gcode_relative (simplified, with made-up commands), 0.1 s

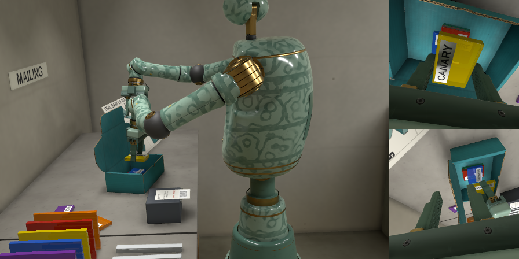R 577 -168 245, 1 43 -90, -100 3 0, 40. L 501 20 112, 14 0 -99, 4 100 1, 58. Base. Camera -98 1493 634, 23 -94 -26, -97 -22 -5

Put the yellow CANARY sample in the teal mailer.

T1 G91 G1 X-0.3 Y0.2 Z0.1 A0.1 B0.2 C0.2 S40.3
T2 G91 G1 X0.0 Y0.0 Z0.0 A0.0 B0.0 C0.0 S49.6
